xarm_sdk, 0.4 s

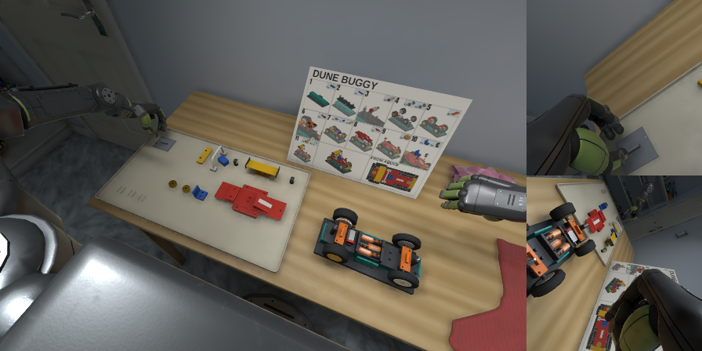R 475 -267 160, 43 17 -89, -7 99 15, 0, tips 21 44 80, 17 48 124, 6 43 75, -10 40 66, -22 39 60. L 487 581 73, -1 -1 -100, -100 -1 1, 18, tips 15 -30 125, 24 -63 125, 6 -63 125, -10 -40 66, -22 -39 60. Base. Head 22 55. Camera 89 29 624, 53 22 -82, 38 -93 0
right.set_servo_cartesian([474.9, -267.3, 160.0, 170.1, 25.6, 179.6])
right.set_gripper_position(0)
right.move_thumb(20.8, 44.5, 80.0)
right.move_index(17.2, 47.6, 124.5)
right.move_middle(5.7, 43.1, 74.6)
right.move_ring(-9.8, 40.3, 66.2)
right.move_little(-22.4, 39.0, 59.6)
left.set_servo_cartesian([486.5, 580.7, 73.2, 179.7, -0.6, -89.5])
left.set_gripper_position(159)
left.move_thumb(15.0, -30.3, 124.6)
left.move_index(23.6, -63.4, 125.4)
left.move_middle(6.2, -63.3, 125.3)
left.move_ring(-9.7, -40.3, 66.1)
left.move_little(-21.5, -38.9, 59.5)
base.move(0.0, 0.0, 0.0)
head.move(22.3, 54.7)

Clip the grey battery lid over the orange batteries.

right.set_servo_cartesian([474.8, -267.7, 159.9, 170.1, 25.5, 179.5])
right.move_thumb(20.8, 44.6, 80.0)
right.move_index(17.1, 47.5, 124.7)
right.move_middle(5.9, 43.6, 74.9)
right.move_ring(-9.8, 40.3, 66.1)
right.move_little(-22.4, 39.0, 59.5)
left.set_servo_cartesian([486.9, 587.2, 67.8, 179.7, -0.4, -89.2])
left.set_gripper_position(160)
left.move_thumb(15.2, -30.3, 124.7)
left.move_index(23.6, -63.6, 125.5)
left.move_middle(6.1, -63.3, 125.5)
left.move_ring(-9.7, -40.3, 66.2)
left.move_little(-21.5, -38.9, 59.7)
base.move(-0.1, -0.1, 0.0)
